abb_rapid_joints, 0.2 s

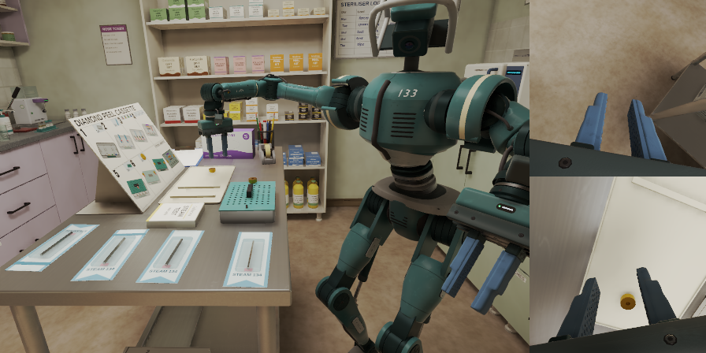R joints 116 70 -114 93 -81 91 -68, 448 -428 93, -1 0 -100, 100 -3 -1, 40. L joints 23 62 0 107 -120 82 12, 516 436 110, 64 -3 -77, -6 -100 -1, 24. Torso joints 375. Base. Camera 875 575 367, -50 -81 -32, -85 53 -3
T_ROB_R: MoveAbsJ [116.4,70.5,-114.4,92.7,-81.0,90.7,-67.8], vmax, fine, tool0;
T_ROB_R: g_MoveTo 40.4;
T_ROB_L: MoveAbsJ [23.4,61.8,0.0,106.9,-119.8,81.6,11.8], vmax, fine, tool0;
T_ROB_L: g_MoveTo 23.9;
Set_torso [375.0];
Set_base [0.0,0.0,0.0];

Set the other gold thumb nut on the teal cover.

T_ROB_R: MoveAbsJ [114.4,71.6,-112.7,87.9,-82.1,91.6,-98.7], vmax, fine, tool0;
Set_base [0.0,-0.1,0.0];
